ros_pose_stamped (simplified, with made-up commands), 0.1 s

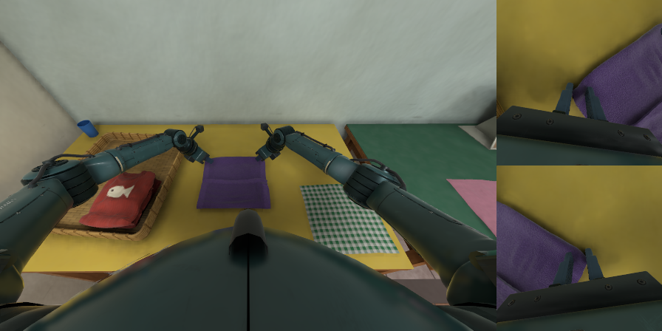R 634 -57 21, 34 34 -88, 71 -71 0, 24. L 621 181 21, 33 -34 -88, -71 -70 1, 25. Base. Head 0 50. Camera 106 0 587, 64 0 -76, 0 -100 0
right_pose: {position: {x: 0.6344, y: -0.0566, z: 0.0209}, orientation: {x: -0.896, y: -0.370, z: -0.226, w: 0.094}}
right_gripper: {position: 0.0241}
left_pose: {position: {x: 0.6208, y: 0.1814, z: 0.0205}, orientation: {x: 0.895, y: -0.371, z: 0.226, w: 0.098}}
left_gripper: {position: 0.0245}
base: {forward: 0.0000, left: 0.0000, turn_left: 0.000}
head: {pan: 0.000, tilt: 0.871}

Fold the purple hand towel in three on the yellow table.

right_pose: {position: {x: 0.6314, y: -0.0535, z: 0.0189}, orientation: {x: -0.896, y: -0.371, z: -0.225, w: 0.093}}
right_gripper: {position: 0.0161}
left_pose: {position: {x: 0.6178, y: 0.1794, z: 0.0186}, orientation: {x: 0.895, y: -0.371, z: 0.226, w: 0.098}}
left_gripper: {position: 0.0165}
base: {forward: 0.0000, left: 0.0002, turn_left: 0.000}
head: {pan: 0.000, tilt: 0.869}
